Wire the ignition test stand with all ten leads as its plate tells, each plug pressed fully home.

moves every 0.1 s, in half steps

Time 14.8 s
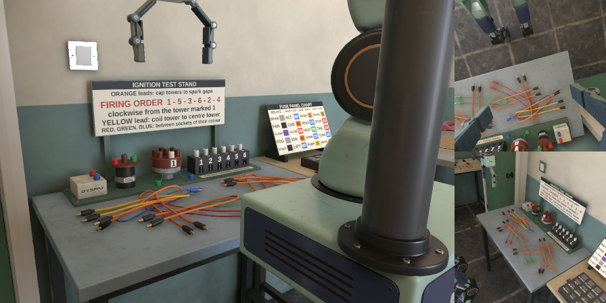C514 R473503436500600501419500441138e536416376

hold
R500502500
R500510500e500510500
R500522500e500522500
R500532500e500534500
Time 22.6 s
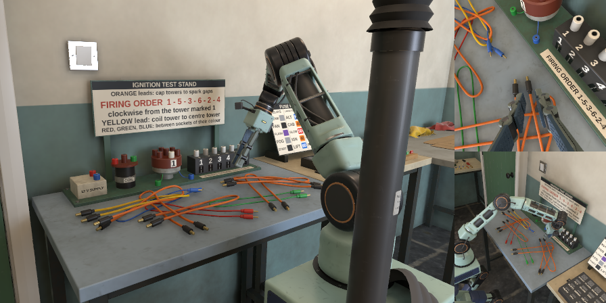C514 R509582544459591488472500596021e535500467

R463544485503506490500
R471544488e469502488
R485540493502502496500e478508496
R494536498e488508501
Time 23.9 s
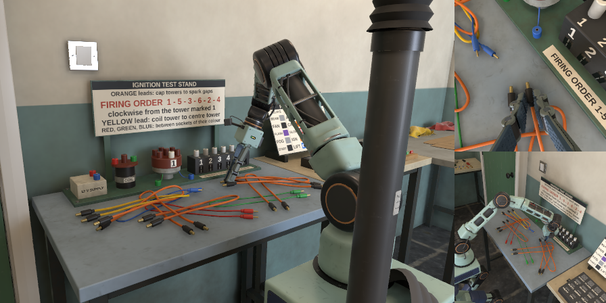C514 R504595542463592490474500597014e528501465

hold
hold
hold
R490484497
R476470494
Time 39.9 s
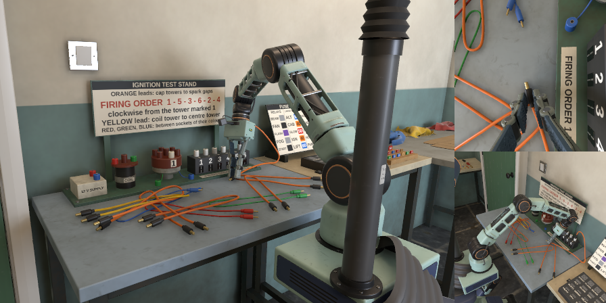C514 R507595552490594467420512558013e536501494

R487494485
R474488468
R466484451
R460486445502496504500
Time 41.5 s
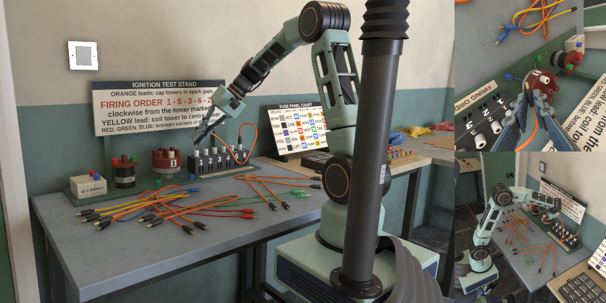C514 R475561546436576502433445449013e555478469

R457464515560462529500
R457466517564464527500
R457466515566466525500
R455470516566470523500e502500502
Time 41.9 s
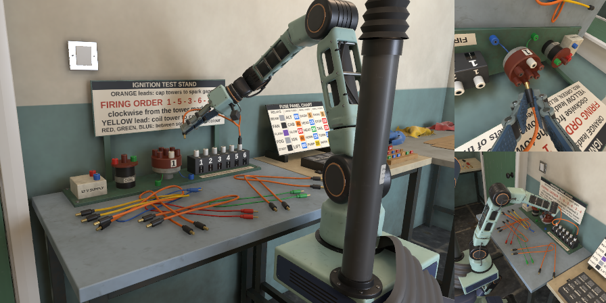C514 R466553549420558514461467414013e559477467

R444488520563476521500
R434512521553482516500
R438532517533490509500
R447542514516496505500
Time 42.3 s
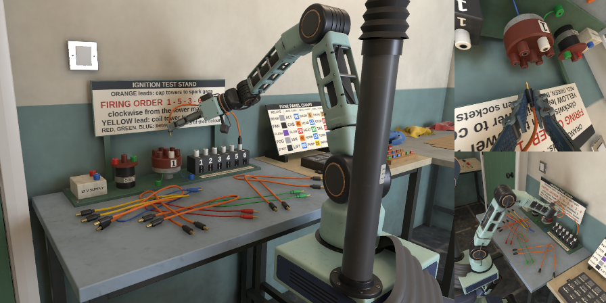C514 R453555553412543521476498403013e555480474

R461538509
R471530506
R486516503
hold
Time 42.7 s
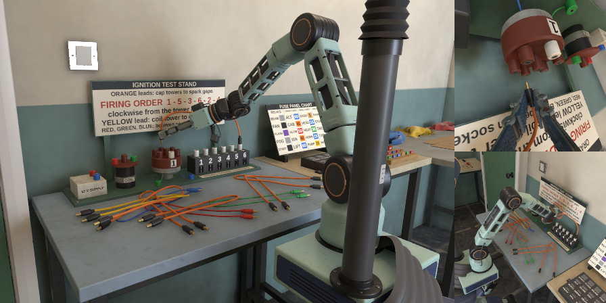C514 R447562555411541521476500403013e552484480

hold
hold
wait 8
R498504498498500498500
R496508496496500496500
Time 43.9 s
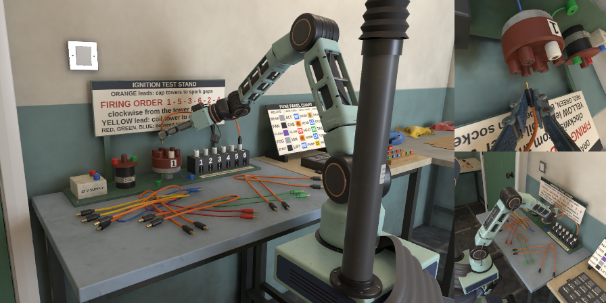C514 R447562554412542521476499403013e552484480

R496510496496500496500
R498510498
R500512500500500498500
R500514498
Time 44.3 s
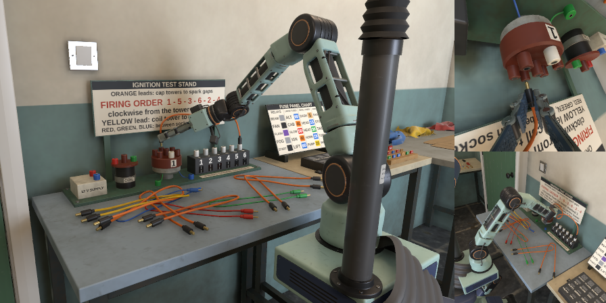C514 R446564554413544521476498403013e551484481

R502510498
R506506498
R502506496498500498500
R498508494
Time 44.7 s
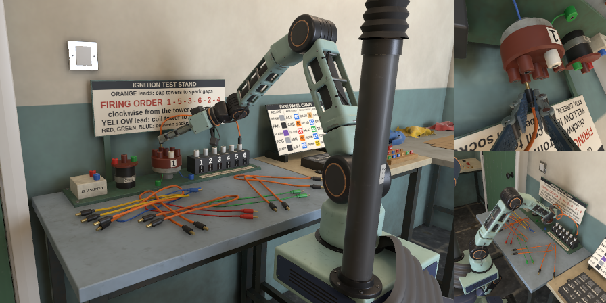C514 R446565554412543521476499403013e551484481

R496508498
R496510502
R498510504
R504508504
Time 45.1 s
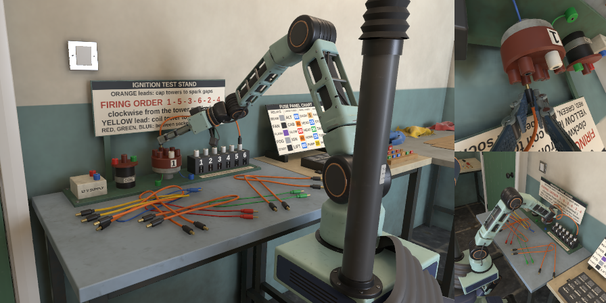C514 R446566554413544521476498403013e551485481

R504506502500500498500
R504508498
hold
hold
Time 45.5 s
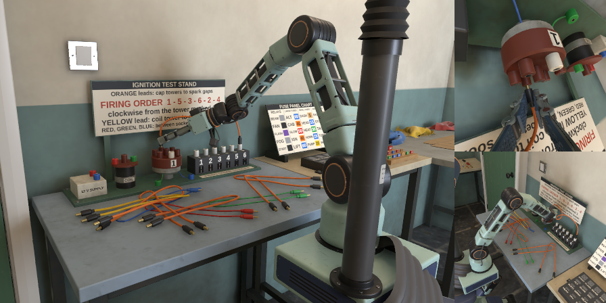C514 R446566554413544521476499403013e551485481

hold
R502508498498500496500
R502512498
R502516498
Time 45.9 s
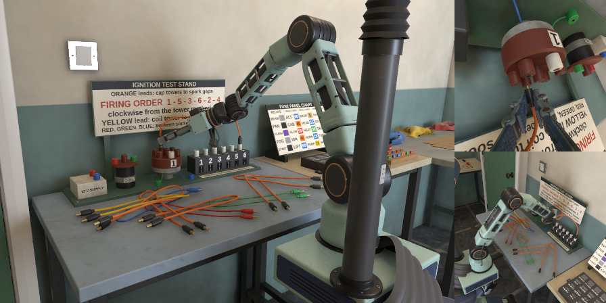C514 R446567554413545521476499403013e551485481

R502520498496498496500
R502524500496498494500
R502526498
R502530498
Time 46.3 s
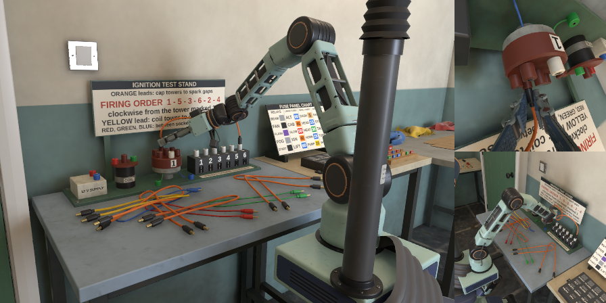C514 R446568554413545520477499403013e550486482

R500528498
R500532498
R500538500
R500542500
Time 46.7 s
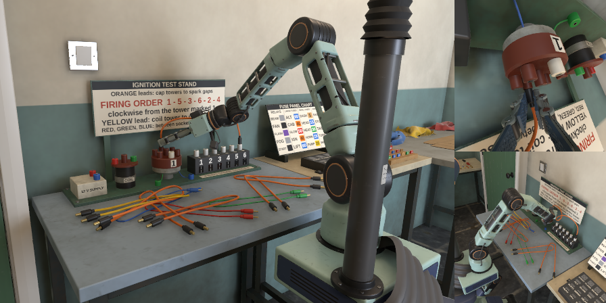C514 R446568554412544520477499403013e550486483

R500548500
R500552500
R496506504498500498500
R496506504498500498500
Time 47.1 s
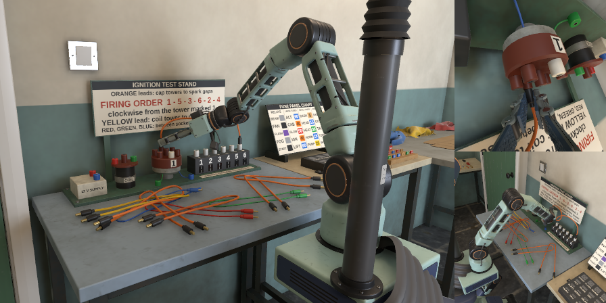C514 R446568554412543520477499403013e551486483

hold
hold
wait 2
R496502504
R496498504
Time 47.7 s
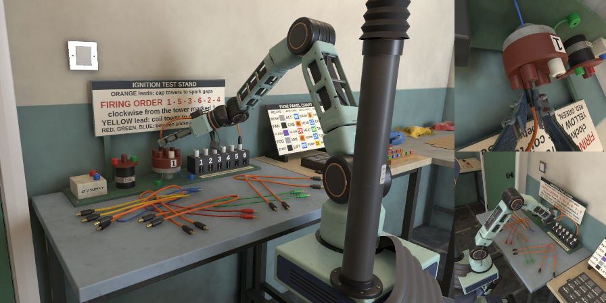C514 R446568554412544520477499403013e551486483

R496496504
hold
hold
R500500500500500500500
hold
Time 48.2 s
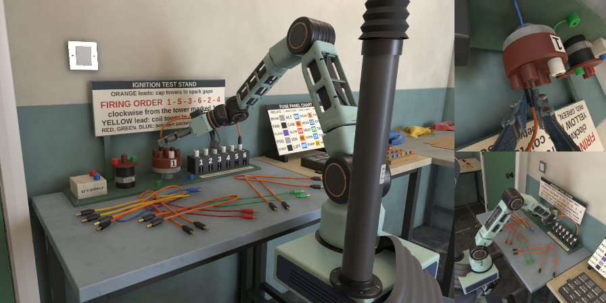C514 R446568554413544520477499403013e551486483

hold
hold
R500500500500500500510
R500500500500500500507
hold
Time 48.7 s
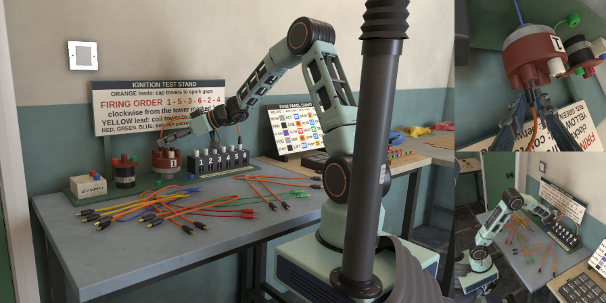C514 R446568554413544520477499403020e551486483

hold
R506496500
R520484498502500500500
R541474493500500498500
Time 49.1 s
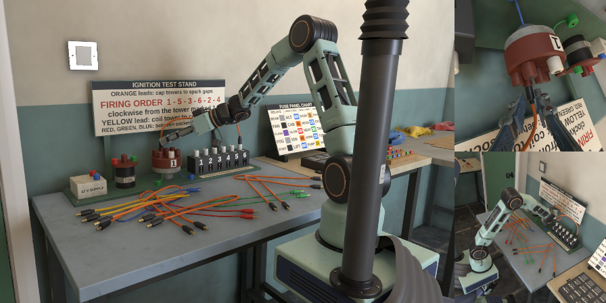C514 R449566553413544520477499403020e552485481

R563472491499500490500
R583482492496498480503
R603498496493498463500
R616510503490498449500
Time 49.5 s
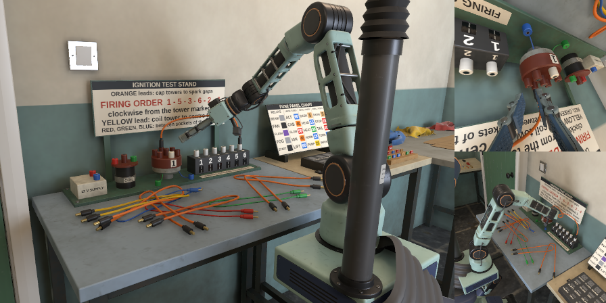C514 R468563552423561518477501403023e557479471

R622514506490498445500
R626516508488500443500
R628518506488500443500
R624518506490500443500
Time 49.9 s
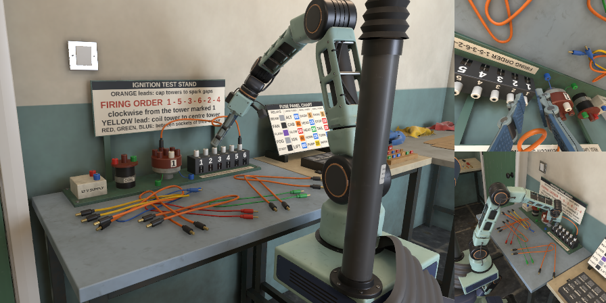C514 R495566553453587512478502402023e557477466

R624520506490500443500
R624522506488498443500
R626524506488498443500
R622526508488498445500
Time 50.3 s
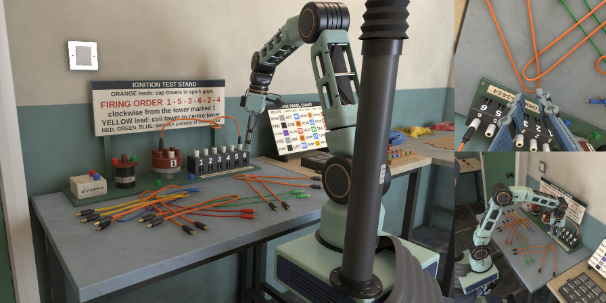C514 R522570555491599505481503402023e554478469

R620528505488498445500
R620530505488500445500
R620530505488500445500
R614530505488498447500e461528535
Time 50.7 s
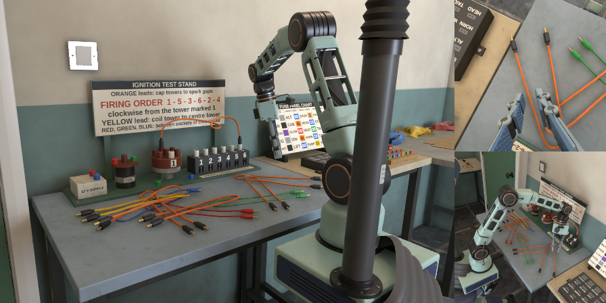C514 R547576556529596496482501402023e549482476

R600526506490498453500
R578520504493498463500
R556514502494498473500
R534508501497500484500
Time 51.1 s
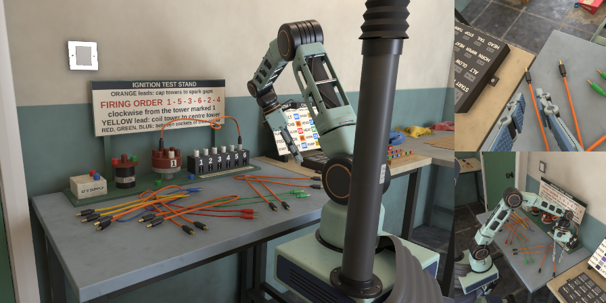C514 R562580556551586491483500401023e544487482

R514504501499500492500
hold
hold
hold
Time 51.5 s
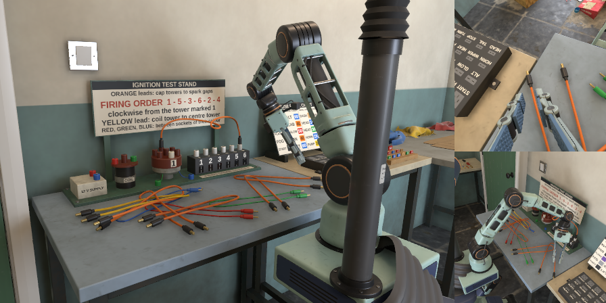C514 R564580556553584491483500401023e543488483

R516512495
R535526493500500498500
R549536492
R549540490
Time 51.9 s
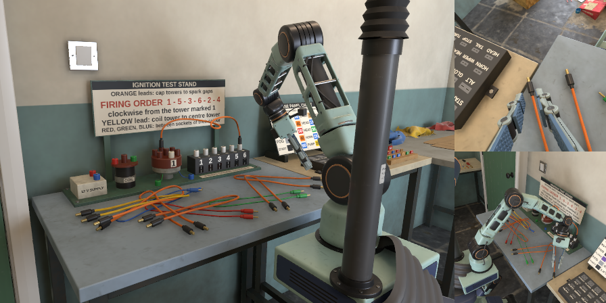C514 R571586555554584491483500401023e544488483

R541542491
R524538496
R512536499
R508530499
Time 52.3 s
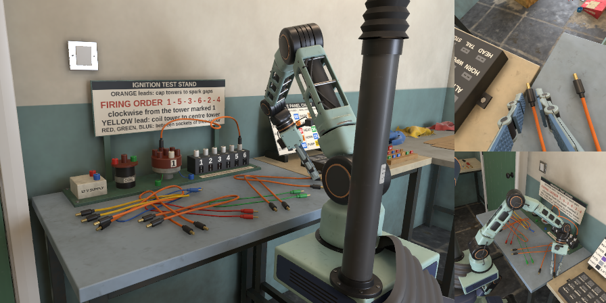C514 R576595554554584491483500401023e545489485

R502516500
hold
R500506500500500500497
hold
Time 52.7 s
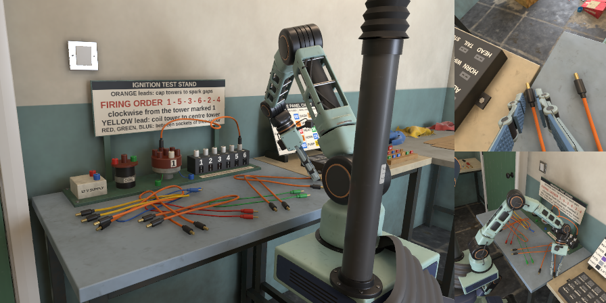C514 R577595554554584491483500401021e545489486

hold
hold
R500506500500500500490
R500506500500500500490
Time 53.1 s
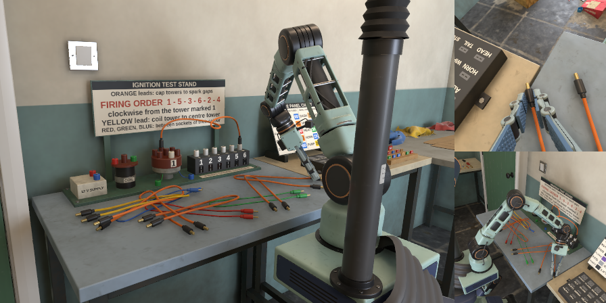C514 R577595554554584491483500401014e545489486

R500506500500500500484
hold
hold
hold
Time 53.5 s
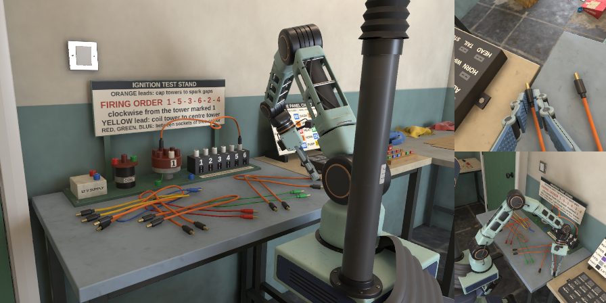C514 R577595554554584491483500401013e545489486

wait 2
R498484500
R492462499504500502500
R464444493513504509500
R435442487523510518500
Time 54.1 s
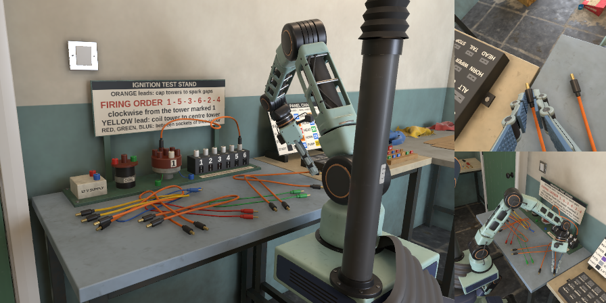C514 R573588553551586494482504402013e547485480

R409444485530514522500
R395448482536518527500
R389452479536518531500
R385454479534518533500
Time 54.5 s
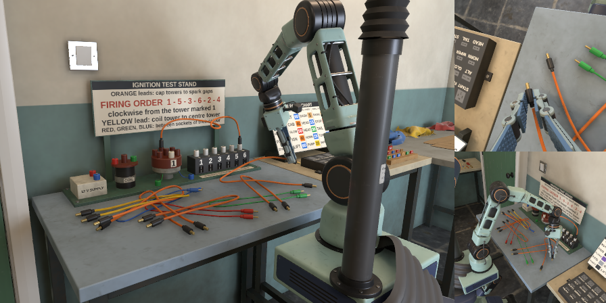C514 R552577549534593513468524408013e552476463

R385458481532518533500
R385460481532518533500
R383462479529518534500
R383466479527518534500
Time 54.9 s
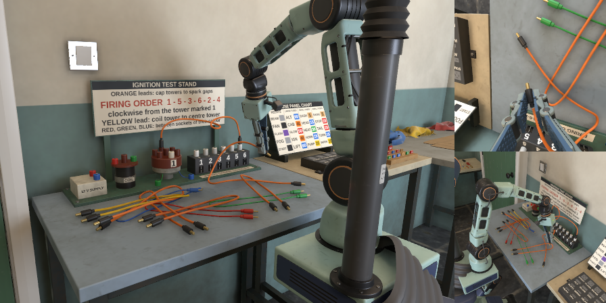C514 R527568545514594532449535421013e558472451

R381470481525516534500
R383472481523514534500
R383472479523514534500
R381472479523514536500
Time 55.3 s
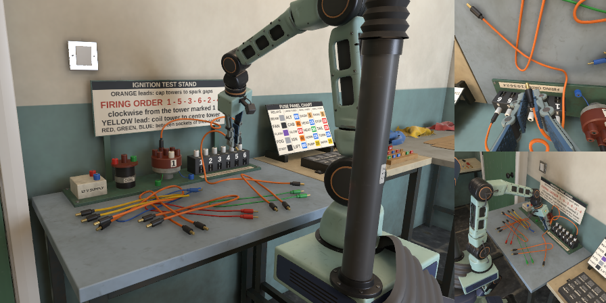C514 R501561541496588548432533434013e560471445

R379470480523514538500
R381472481521514538500
R379470480521514540500
R381470481521512540500
